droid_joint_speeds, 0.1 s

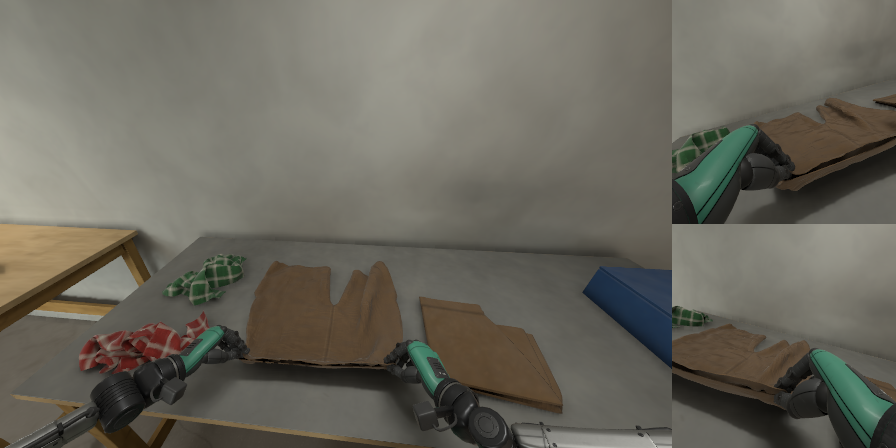R joints 79 58 -125 122 146 47 -35, 427 -90 80, 33 51 -79, 92 -1 38, 0, tips 15 41 125, 22 52 126, 6 51 126, -13 47 122, -28 49 109. L joints -27 66 -5 115 38 -3 45, 428 264 78, 33 -49 -80, -92 0 -39, 0, tips 12 -44 125, 22 -49 125, 2 -51 128, -13 -47 122, -28 -49 109. Torso joints 319. Base. Head 5 25. Camera 117 8 604, 88 8 -47, 9 -100 0

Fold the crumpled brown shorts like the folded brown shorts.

[-0.38, 0.19, 0.05, 0.29, 0.06, 0.07, -0.20, 1.00, 0.000, 0.000, 0.000, 0.000, 0.000, 0.000, 0.000, 0.000, 0.000, 0.000, 0.000, 0.000, 0.000, 0.000, 0.000, -0.92, -0.07, 0.54, 0.26, -0.03, -0.02, 0.01, 1.00, 0.000, 0.000, 0.000, 0.000, 0.000, 0.000, 0.000, 0.000, 0.000, 0.000, 0.000, 0.000, 0.000, 0.000, 0.000, -0.011, 0.000, 0.000, 0.00, 0.00, 0.00]
